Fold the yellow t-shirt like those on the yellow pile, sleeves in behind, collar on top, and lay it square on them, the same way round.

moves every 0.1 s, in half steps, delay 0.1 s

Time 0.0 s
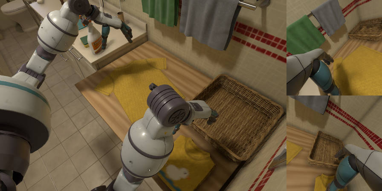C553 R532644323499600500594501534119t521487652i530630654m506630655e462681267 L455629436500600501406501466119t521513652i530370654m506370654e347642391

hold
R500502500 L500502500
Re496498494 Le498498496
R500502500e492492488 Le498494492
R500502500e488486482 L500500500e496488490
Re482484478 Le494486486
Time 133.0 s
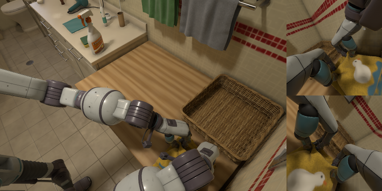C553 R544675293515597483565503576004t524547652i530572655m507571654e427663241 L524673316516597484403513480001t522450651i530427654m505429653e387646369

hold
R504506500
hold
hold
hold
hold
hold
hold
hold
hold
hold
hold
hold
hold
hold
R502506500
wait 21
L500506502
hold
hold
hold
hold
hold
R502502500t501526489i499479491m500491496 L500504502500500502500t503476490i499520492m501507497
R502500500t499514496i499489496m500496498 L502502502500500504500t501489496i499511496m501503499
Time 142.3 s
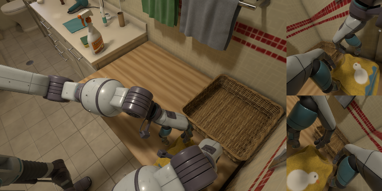C553 R543662291515597483564503576044t521526653i530590655m506590655e431661240 L520661316507598482402504482044t521475653i530410655m506410655e391642372

R508506510t500506500i500495500m500494500 L518504500t500493500i500505500m500505500
R508508510t500509500i500494500m500494500 L518506500t500490500i500506500m500506500
R506508508t500510500i500491500m500491500 L516508500t500489500i500509500m500509500e512488504
R504510506t500504500i500494500m500494500 L514508498t500496500i500505500m500505500e514484512
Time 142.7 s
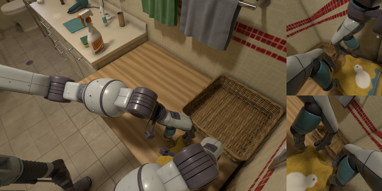C553 R544663293515597483564503576028t521534653i530582655m506582655e431661242 L523662315507598482402504482027t521465654i530418655m506418655e394640371

R502510502t500503500i500494500m500494500 L512508500t500496500i500505500m500506500e510488510
R502514502t500503500i500494500m500494500 L510510500t500496500i500505500m500506500e506496502
R502516500t500504500i500494500m500494500 L506512500i500505500e500500498
R500518500t500504500i500494500m500494500 L502514500t500495500i500506500m500506500
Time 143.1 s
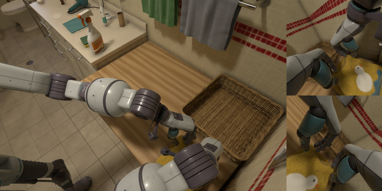C553 R545666293515597483564503576016t522538653i530575655m506574655e431661242 L526664316507598483402504482015t522460654i530424655m506425655e395639372

R500516500t500505500i500495500m500495500 L500518500t500495500i500506500m500505500
R500518500t500505500 L500520500t500495500i500505500
R502516500t500505500 L500520500t500496499i500503499m500502499
R502516500t500501499i500498499m500499499 L502518500t501489496i499507497m500504498
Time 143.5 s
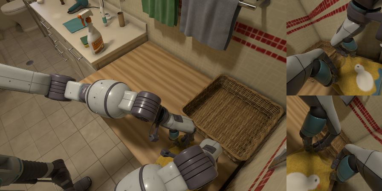C553 R545669293515597483564503576006t522544653i530570655m506570655e429662241 L526668316507598482402504482004t522455653i530430655m506430655e394640371

R500514502t500504499i500495499m500497499 L500518502t500499500i500501500m500501500
R500514502t499502500i501500500m500500499 L500516502i500498500m500499500
R502512500t500503500i500499500m500499500 L500516502t500499500i500501500m500499500
R502512500t500507498i500496498m500498499 L502514500t501491497i500506498m500503499
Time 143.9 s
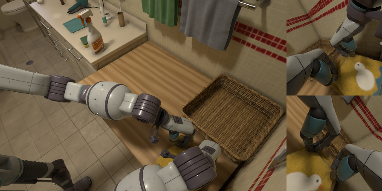C553 R545672294515597483564503576001t521546653i530568654m506568654e428662241 L526671316507598482402504482001t522453653i530431654m506431654e394640371

R502510500t501509497i499493498m500496499 L502512500
R500508500t500506498i500496498m500497499e496504508 L502510500t500494498i500504499
R500504500t500501500i500499500m500499500e496502508 Lt500497499i500502499
Rt500499501m500501501 L500504500t500500501i500501500m500499500
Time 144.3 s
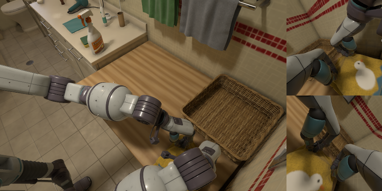C553 R545673294515597484564503576000t521551651i530565653m506565653e428663242 L526673316507598482402504482000t522447651i530434653m506434653e393641370

R502500500t500498501i500500501 Lt500502500i499500500
Rt500498501 Lt500502501i500500501m500499501
hold
Lt500502501i500499500
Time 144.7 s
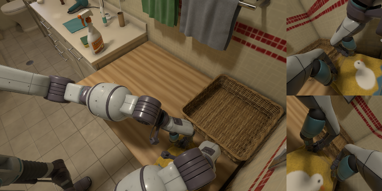C553 R545673294515597484564503576000t521549653i530565654m506566654e428663242 L526673316507598482402504482000t521450652i530433654m506433654e393641370

hold
Rt501499500 L502502502
Ri500501500
hold
L500500500
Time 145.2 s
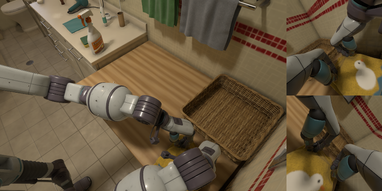C553 R545673294515597483564503576000t521548652i530566654m506566654e428663242 L526673316507598482402504482000t521450652i530432654m506433654e393641370

hold
Lt500502500
hold
L500502500
R500502500 Lt500501501
L500504500
Li500501500
hold
R502502502 L502502502
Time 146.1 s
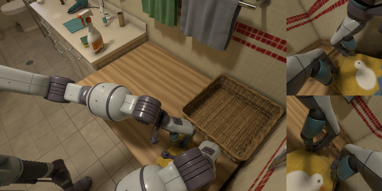C553 R545673294515597483564503576000t521548652i530566654m506566654e428663242 L526673316507598482402504482000t521451653i530432654m506433654e393641370

R504502504 L504502504
R506502506 L506502506
R508502506 L506502508i500499500
R508502506 L506502508
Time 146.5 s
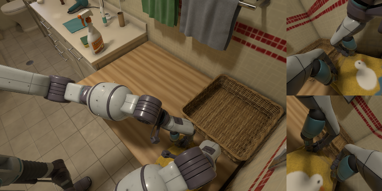C553 R546673295515597483564503576000t521548653i530566654m506566654e428662243 L527673317507598482402504482000t522451653i530433654m506433654e394640370

R508502506 L506502508
R508502506 L508502508
R508502506 L508502508
R508502506 L506502508
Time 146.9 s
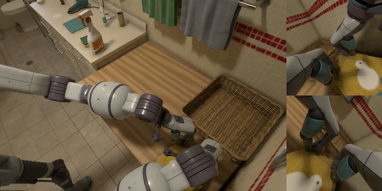C553 R548673296515597483564503576000t522547653i530566654m506566654e430662244 L528673319507598482402504482000t522452653i530432654m506433654e394640371

R506502506 L506502506
R506500506 L506504508
R506500506 L506502508
R508502506 L506504508
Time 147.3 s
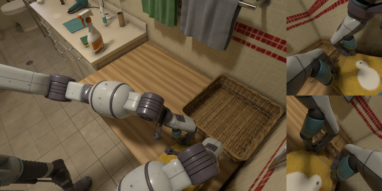C553 R549673297515597483564503576000t522547653i530566654m506566654e431661244 L529674320507598482402504482000t522452653i530432654m506433654e394639371

R508504506 L506502508
R508502506 L506504508
R506500506 L506502508
R506500506 L506502506
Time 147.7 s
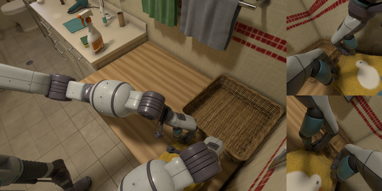C553 R550674298515597483564503576000t522547653i530566654m506566654e432661245 L530674322507598482402504482000t522452653i530432654m506433654e395639371

hold
hold
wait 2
R500496500 L500490500
R500490500 L500478500
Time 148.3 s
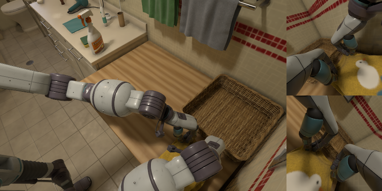C553 R550674299515597483564503576000t522547653i530566654m506566654e432661246 L531674322507598482402504482000t522452653i530432654m506433654e395639371

R500482500 L500466502
R500480500 L498464502
R500478500 L496464504t500501500m500498501
R500476500 L492466506i500499501
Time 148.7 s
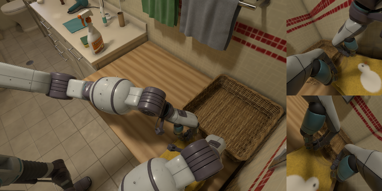C553 R550670299516597483564503576000t522547653i530566654m506566654e434660246 L530667322507598483402504482000t522452653i530432654m506433654e396637373

R500474500t500499500i500501500m500501500 L486466512t500505500i500495501m500494500
R500472500i500503501m500503501 L478466520t500502500i500498501m500498500
R498470502t500495501i500508501m500508501 L470466530t500505500i500496500m500495500
R496470502t500498500i500504500m500504500 L462468538t500501500i500499500m500499500
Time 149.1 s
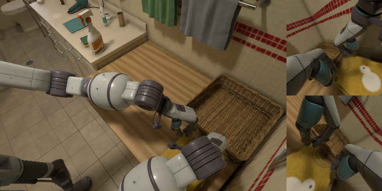C553 R551665298516597484564503576001t521547653i530568655m506568654e436659246 L527660325508598483402504482006t521455653i530428655m506429655e394637377

R496468504t500495501i500505500m500505500 L460474542t500504500i500496500m500496500e472500544
R494468504t500499500i500501500m500501500 L462480544t500501500i500499500m500499500
R492466506t500496500i500504500m500504500 L470490546502498500500t500504500i500496500m500496500
R492468506t500499500i500501500m500501500 L474496546502496498500t500501500i500499500m500499500
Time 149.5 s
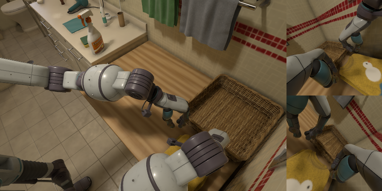C553 R549658299516597484564503576009t521543653i530573655m506573654e438658247 L519655333508598483402505482012t521458653i530426655m506426655e388638385

R492470506502500500500t500496500i500504500m500504500 L476502544504494498500t500504500i500496500m500496500
R490472506504498498500t500499500i500501500m500501500e500500510 L476502544504492496500t500501500i500499500m500499500
R488474506504496496500t500495500i500505500m500505500 L478500544504492496500t500504500i500496500m500496500
R488476506506496496500t500499500i500501500m500501500 L476500546504494496500t500501500i500499500m500499500
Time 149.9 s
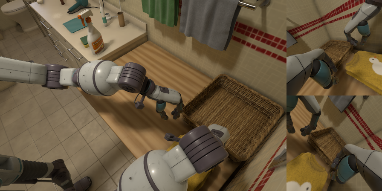C553 R548652301517597485564500577015t521540653i530576655m506576654e438658248 L515655343511598485403508477018t521461653i530423655m506423655e381640390

R490476506506496496500t500496500i500504500m500504500 L478500548504494496500t500504500i500496500m500496500
R490478506506496496500t500499500i500501500m500501500 L478502548504494496500t500501500i500499500m500499500
R488478508506496496500t500495500i500504500m500504500 L478504546504494496500t500504500i500496500m500496500e468502526
R488478508506498496500t500499500i500501500m500501500 L478502546504494496500t500501500i500499500m500499500e468500526
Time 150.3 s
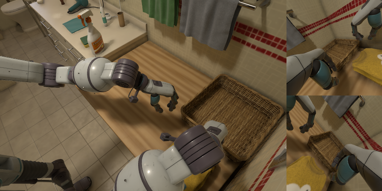C553 R546648302520597490561495579022t521537653i530579655m506579654e437658248 L511655352515598489404511474024t521464653i530420655m506420655e374641395

R488480508506498496500t500496500i500504500m500504500 L478502544504492496500t500504500i500496500m500496500e470500524
R488482506506496494500t500499500i500501500m500501500 L480502544504492496500t500501500i500499500m500499500e470502520
R486484506506496496500t500496500i500504500m500504500 L480502542504494498500t500504500i500496500m500496500
R488486506506496496500t501499500i500501500m500501500 L482502542504494498500t501501500i500500499m500499500
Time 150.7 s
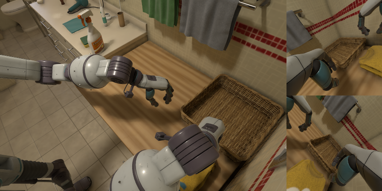C553 R543644304524597494559490580028t521534653i530582655m506582654e435659248 L507656361518598492406515469029t521467653i530417655m506417655e368641399

R488486508506498496500t501496500i500504500m500504500 L484502540504494496500t501504500i500496500m500496500
R488490508506498496500t500499500i500501500m500501500 L484504538504494496500t500501500i500499500m500499500
R488490510506498496500t500496500i500504500m500504500 L484502536504496496500t500504500i500496500m500497500
R488492508504496496500t500499500i500501500m500501500 L486502532504496498500t500501500i500499500m500499500
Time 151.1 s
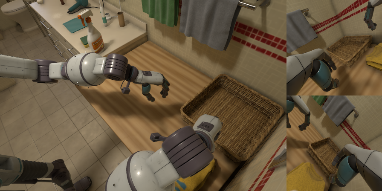C553 R541641306527596499558485580034t521531653i530585655m506585654e433660249 L503656369521598495408518466035t521469653i530414655m506414655e363641402

R490494506504496498500t500496500i500504500m500504500 L486504530502496498500t500505500i500496500m500496500
R490494506504498498500t500499500i500501500m500501500e498502484 L488502528502496498500t500501500i500499500m500499500
R492494506504498498500t500495500i500504500m500504500e498500482 L490502526502496498500t500505500i500496500m500496500
R492498506t500493500i500506500m500506500 L492502522t500507500i500494500m500494500
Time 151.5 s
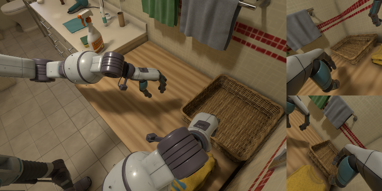C553 R539639307529596502556482581040t521528653i530588655m506588655e432661246 L501656376523597497409520464041t521473653i530411655m506411655e359642404

R496498504t500490500i500510500m500509500 L496500514502498498500t500510500i500491500m500491500
Rt500489500i500511500m500511500 L498502506t500511500i500489500m500489500
Rt500488500i500511500m500511500 Lt500511500i500489500m500489500
Rt500488500i500511500m500511500 Lt500512500i500489500m500489500
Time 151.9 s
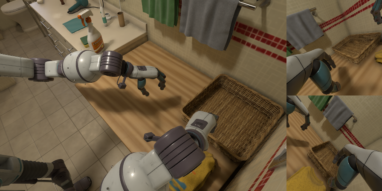C553 R538639308529596503555481581061t521517653i530599655m506599655e432661246 L500657378523597499410521463062t521483653i530401655m506400655e358642404

R500500498t500488500i500511500m500511500 Lt500512500i500489500m500489500
Rt500489500i500511500m500512500 Lt500512500i500489500m500489500
Rt500489500i500511500m500512500 Lt500511500i500489500m500489500
Rt500489500i500511500m500511500 Lt500511500i500489500m500489500
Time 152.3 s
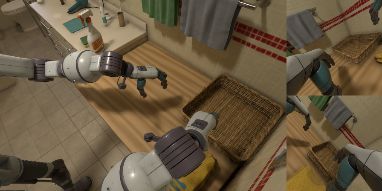C553 R538639308529596503555481581089t521503653i530613655m506613655e432661246 L500657378523597499410521463091t521498653i530386655m506387655e358642404

Rt500488500i500511500m500511500 Lt500511499i500490500m500489499
Rt501489499i500510499m500511500 Lt501511499i500490499m500489500
Rt501492499i500507499m500508500 Li500493499m500492500
hold
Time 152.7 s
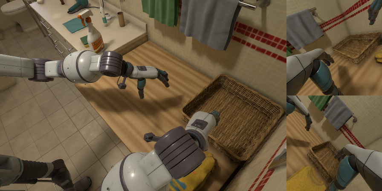C553 R538639308529596503555481581118t521488653i530628654m506627655e432661246 L500657378523597499410521463119t521512652i530372654m505373655e358642404

Lt500501500
hold
hold
hold
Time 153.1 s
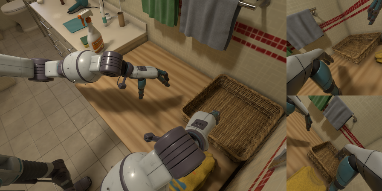C553 R538639308529596503555481581119t522486652i530628654m505630655e432661246 L500657378523597499410521463119t522514652i530372654m505370655e358642404

hold
hold
hold
hold
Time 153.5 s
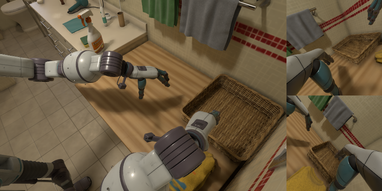C553 R538639308529596503555481581119t522486652i530628654m505630655e432661246 L500657378523597499410521463119t522514652i530372654m505370655e358642404

hold
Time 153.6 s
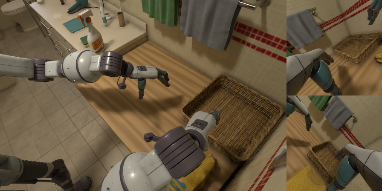C553 R538639308529596503555481581119t522486652i530628654m505630655e432661246 L500657378523597499410521463119t522514652i530372654m505370655e358642404

hold
hold
hold
hold
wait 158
done
